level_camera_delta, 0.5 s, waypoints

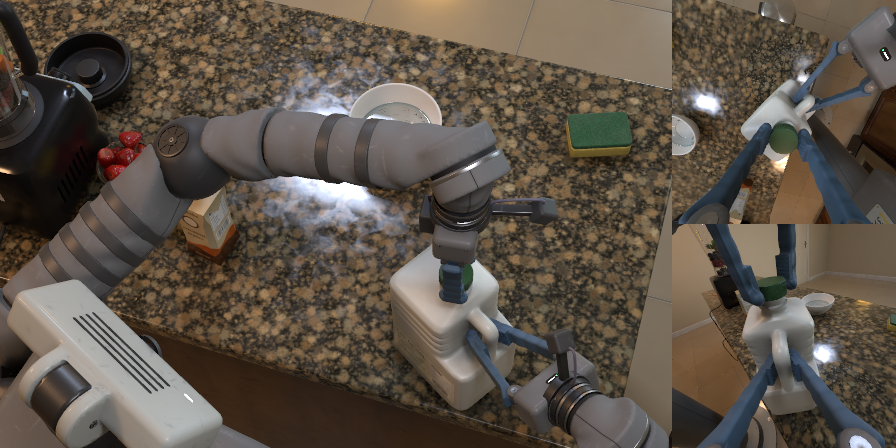R 99 1273 571, -55 42 73, 80 -1 61, 11. L 65 1179 615, 0 100 0, -23 0 -97, 40. Camera 2355, -6 86 51, 100 7 0

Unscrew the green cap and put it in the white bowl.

R500500500500500500540 L500491504501499500490
